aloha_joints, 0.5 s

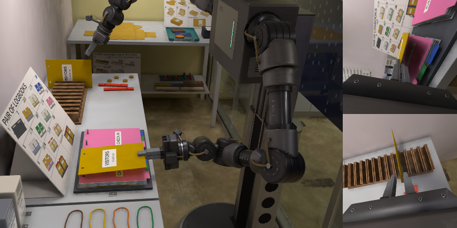R joints 106 60 -122 99 -45 -18 -51, 626 -465 1044, 57 -4 -82, -8 -100 0, 20. L joints 2 40 -67 115 63 -15 -72, 469 255 924, 99 -6 -8, -8 0 -100, 1. Torso joints 826. Base. Camera 613 1293 1616, -20 -87 -46, -98 20 5
[0.042, 0.699, -1.168, 2.005, 1.102, -0.265, -1.254, 0.01, 1.858, 1.049, -2.132, 1.727, -0.778, -0.310, -0.889, 0.18, 0.826, 0.000, 0.000, 0.000]

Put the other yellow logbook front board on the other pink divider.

[0.044, 0.696, -1.169, 1.986, 1.097, -0.263, -1.240, 0.00, 1.824, 1.012, -2.160, 1.667, -0.716, -0.295, -0.904, 0.18, 0.827, 0.000, 0.000, 0.000]
